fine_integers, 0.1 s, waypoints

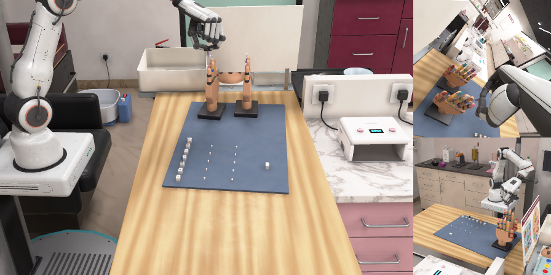R 595 357 264, 6 -23 -97, 97 -21 11, 0, tips 24 56 154, 27 74 156, 9 64 89, -14 61 79, -31 59 73. Base. Camera 724 -1218 823, -8 86 -50, 100 8 -2
59496,35652,26395,22785,18245,-1419,0,2422,5633,15381,2662,7396,15616,878,6398,8897,-1412,6094,7931,-3107,5924,7256,0,0,0

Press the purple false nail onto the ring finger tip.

59506,35656,26295,22810,18249,-1476,0,2846,8003,13957,3164,5287,14209,916,6340,8933,-1433,6139,7886,-3001,5827,7320,-33,10,0
